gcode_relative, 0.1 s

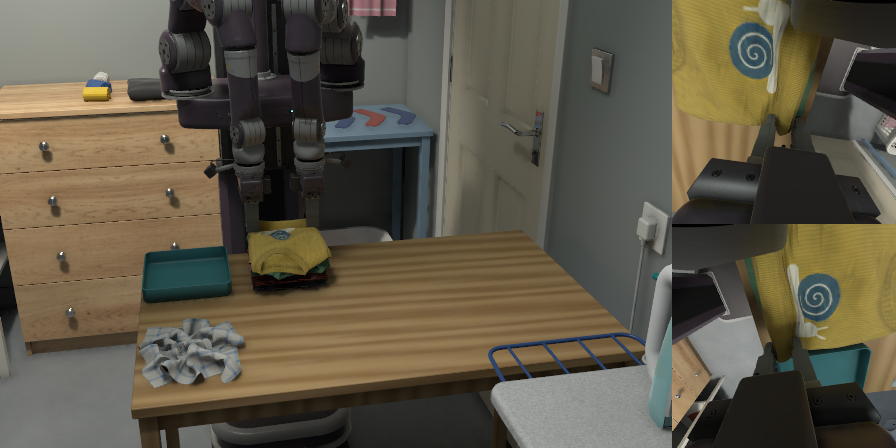R 308 -72 99, -1 -1 -100, 100 -1 -1, 25. L 311 67 99, 0 0 -100, -100 1 0, 25. Base. Camera 1994 -214 792, -91 18 -38, 20 98 -1

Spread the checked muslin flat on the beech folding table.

T1 G91 G1 X-4.0 Y0.6 Z-0.6 A0.2 B-0.4 C0.0 S30.2
T2 G91 G1 X-4.5 Y-0.1 Z0.1 A0.0 B0.0 C0.0 S30.1
